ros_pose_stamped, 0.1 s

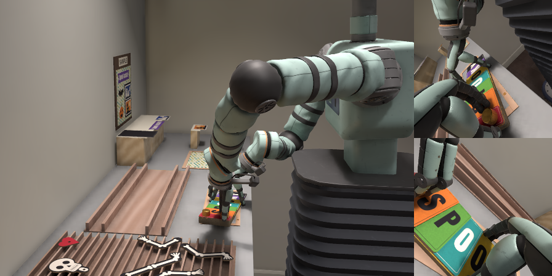R 358 -21 9, 3 0 -100, 99 -16 3, 81, tips 12 -8 104, 18 85 105, 3 85 105. L 359 118 31, 1 0 -100, -6 100 0, 31, tips 13 -17 105, 20 -61 106, 5 -61 106. Base. Camera 317 1202 505, 8 -97 -25, -100 -9 2
right_pose: {position: {x: 0.3580, y: -0.0214, z: 0.0087}, orientation: {x: 0.761, y: 0.649, z: 0.011, w: 0.009}}
right_gripper: {position: 0.0805}
right_thumb: {thumb_x: 0.0124, thumb_y: -0.0082, thumb_z: 0.1039}
right_index: {index_x: 0.0176, index_y: 0.0850, index_z: 0.1055}
right_middle: {middle_x: 0.0026, middle_y: 0.0848, middle_z: 0.1053}
left_pose: {position: {x: 0.3586, y: 0.1184, z: 0.0310}, orientation: {x: -0.031, y: 1.000, z: -0.002, w: 0.005}}
left_gripper: {position: 0.0314}
left_thumb: {thumb_x: 0.0125, thumb_y: -0.0170, thumb_z: 0.1048}
left_index: {index_x: 0.0200, index_y: -0.0611, index_z: 0.1055}
left_middle: {middle_x: 0.0051, middle_y: -0.0611, middle_z: 0.1056}
base: {forward: 0.0000, left: 0.0000, turn_left: 0.000}

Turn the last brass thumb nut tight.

right_pose: {position: {x: 0.3575, y: -0.0215, z: 0.0060}, orientation: {x: 0.760, y: 0.650, z: 0.008, w: 0.007}}
right_gripper: {position: 0.0660}
right_thumb: {thumb_x: 0.0139, thumb_y: 0.0100, thumb_z: 0.1070}
right_index: {index_x: 0.0178, index_y: 0.0730, index_z: 0.1074}
right_middle: {middle_x: 0.0031, middle_y: 0.0825, middle_z: 0.1056}
left_pose: {position: {x: 0.3578, y: 0.1173, z: 0.0316}, orientation: {x: -0.131, y: 0.991, z: -0.006, w: 0.000}}
left_gripper: {position: 0.0315}
left_thumb: {thumb_x: 0.0125, thumb_y: -0.0169, thumb_z: 0.1048}
left_index: {index_x: 0.0200, index_y: -0.0610, index_z: 0.1055}
left_middle: {middle_x: 0.0051, middle_y: -0.0604, middle_z: 0.1057}
base: {forward: 0.0000, left: 0.0001, turn_left: 0.000}
